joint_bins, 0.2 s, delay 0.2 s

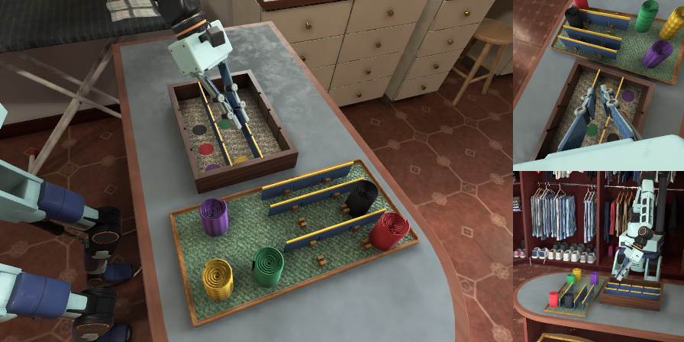R joints -28 36 -7 108 131 -35 110, 570 72 125, 37 -39 -85, -73 -69 0, 14. Torso joints 373. Base. Camera 507 -398 567, 14 58 -80, 98 -19 3

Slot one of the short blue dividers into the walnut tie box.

142 124 125 136 110 155 107 26 128 128 128 128
